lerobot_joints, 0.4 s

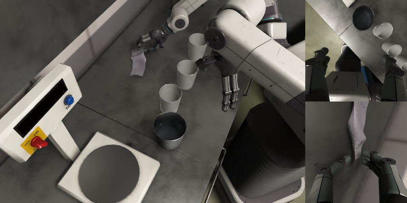R joints 33 134 -54 116 -46 0 165, 544 -600 29, 72 -18 -67, 67 -6 74, 25, tips 0 -21 145, 12 21 146, -12 21 146. L joints 157 5 -104 66 -42 103 -30, 484 -78 321, 0 0 -100, 0 -100 0, 126, tips 0 75 145, 12 -74 147, -12 -74 147. Torso joints 116. Camera 798 260 854, -19 -54 -82, -94 34 0
{"right_j1.pos": 32.9, "right_j2.pos": 134.3, "right_j3.pos": -53.6, "right_j4.pos": 116.4, "right_j5.pos": -46.4, "right_j6.pos": 0.5, "right_j7.pos": 164.7, "right_grip.pos": 20, "right_thumb_x.pos": 0.0, "right_thumb_y.pos": -21.0, "right_thumb_z.pos": 145.2, "right_index_x.pos": 11.5, "right_index_y.pos": 20.9, "right_index_z.pos": 146.4, "right_middle_x.pos": -11.5, "right_middle_y.pos": 20.5, "right_middle_z.pos": 146.5, "left_j1.pos": 157.2, "left_j2.pos": 4.9, "left_j3.pos": -103.8, "left_j4.pos": 65.6, "left_j5.pos": -41.9, "left_j6.pos": 103.0, "left_j7.pos": -29.7, "left_grip.pos": 100, "left_thumb_x.pos": 0.0, "left_thumb_y.pos": 75.1, "left_thumb_z.pos": 145.4, "left_index_x.pos": 11.5, "left_index_y.pos": -74.0, "left_index_z.pos": 146.6, "left_middle_x.pos": -11.5, "left_middle_y.pos": -74.1, "left_middle_z.pos": 146.5, "t1.pos": 115.9}

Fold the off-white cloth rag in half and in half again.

{"right_j1.pos": 37.1, "right_j2.pos": 136.6, "right_j3.pos": -56.3, "right_j4.pos": 119.0, "right_j5.pos": -47.0, "right_j6.pos": 3.3, "right_j7.pos": 163.1, "right_grip.pos": 35, "right_thumb_x.pos": 0.0, "right_thumb_y.pos": -34.7, "right_thumb_z.pos": 146.3, "right_index_x.pos": 11.5, "right_index_y.pos": 27.9, "right_index_z.pos": 146.4, "right_middle_x.pos": -11.5, "right_middle_y.pos": 27.6, "right_middle_z.pos": 146.5, "left_j1.pos": 157.2, "left_j2.pos": 4.9, "left_j3.pos": -103.8, "left_j4.pos": 65.6, "left_j5.pos": -41.9, "left_j6.pos": 103.0, "left_j7.pos": -29.7, "left_grip.pos": 100, "left_thumb_x.pos": 0.0, "left_thumb_y.pos": 75.1, "left_thumb_z.pos": 145.4, "left_index_x.pos": 11.5, "left_index_y.pos": -74.0, "left_index_z.pos": 146.6, "left_middle_x.pos": -11.5, "left_middle_y.pos": -74.1, "left_middle_z.pos": 146.5, "t1.pos": 115.8}
